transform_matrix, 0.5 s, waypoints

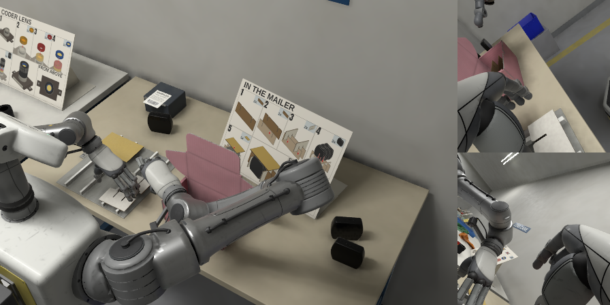R 463 69 228, 44 66 -61, 14 62 77, 41, tips 12 11 134, 16 90 135, 7 47 80, -11 44 71. L 467 232 65, 0 -3 -100, -4 100 -3, 104, tips 8 18 129, 25 -120 130, 7 -121 131, -11 -121 127. Base. Camera -267 -675 1257, 61 40 -68, 53 -85 -1
right matrix: -0.885 0.141 0.443 0.463 0.427 0.622 0.656 0.069 -0.183 0.770 -0.611 0.228; gripper: 0.041; thumb: 0.012 0.011 0.134; index: 0.016 0.090 0.135; middle: 0.007 0.047 0.080; ring: -0.011 0.044 0.071
left matrix: -0.999 -0.039 -0.001 0.467 -0.039 0.999 -0.027 0.232 0.002 -0.027 -1.000 0.065; gripper: 0.104; thumb: 0.008 0.018 0.129; index: 0.025 -0.120 0.130; middle: 0.007 -0.121 0.131; ring: -0.011 -0.121 0.127
base: 0.000 0.000 0.000

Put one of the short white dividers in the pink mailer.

right matrix: -0.886 0.141 0.442 0.462 0.427 0.623 0.656 0.069 -0.183 0.770 -0.612 0.228; index: 0.016 0.091 0.136; ring: -0.011 0.044 0.072
left matrix: -0.999 -0.039 0.001 0.465 -0.039 0.999 -0.030 0.231 0.000 -0.030 -1.000 0.018; thumb: 0.008 0.019 0.128; index: 0.025 -0.120 0.131; ring: -0.011 -0.121 0.128
